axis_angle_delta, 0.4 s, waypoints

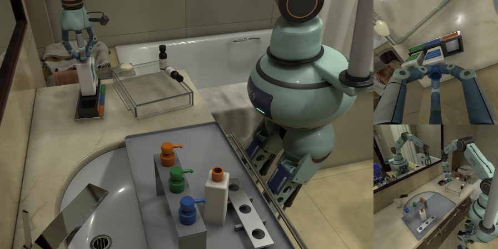R 563 -241 955, 0 -1 -100, 86 51 0, 18, tips 0 -17 145, 15 8 145, -15 8 145. Base. Camera 604 863 1413, -27 -78 -57, -94 33 -1

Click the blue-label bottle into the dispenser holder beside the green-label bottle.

position: 0.0 0.0 -2.3; rotation: 0.02 -0.03 1.00 0.3; gripper: 0.3; thumb: 0.0 1.0 -0.5; index: -1.4 -0.8 -0.8; middle: 1.4 -0.8 -0.7
base: 0.0 0.0 0.0
